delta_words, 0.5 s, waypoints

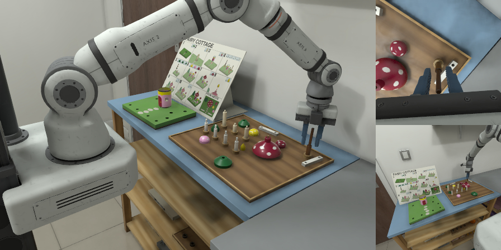R 386 476 866, 0 100 0, 94 0 -33, 28. Base. Camera 1342, 0 44 90, 100 -1 0

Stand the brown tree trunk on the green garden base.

R down 23 tipaway 0 B500500500
